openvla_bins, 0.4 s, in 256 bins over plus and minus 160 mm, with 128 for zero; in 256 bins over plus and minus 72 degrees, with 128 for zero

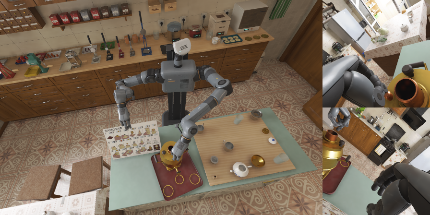R -230 122 1052, 11 73 67, 14 66 -74, 28, tips 17 25 123, 26 69 125, 6 69 124, -13 40 66. L 89 307 940, -3 71 71, 60 -55 57, 0, tips 34 -47 86, 23 -43 122, 6 -44 80, -13 -40 69. Base. Camera 1238, -8 -60 -80

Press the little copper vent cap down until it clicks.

128 128 128 128 128 128 74 128 128 128 128 128 128 128 128 128 128 128 128 129 134 137 128 128 128 0 127 129 128 128 129 128 128 128 127 128 128 127 128 128 128
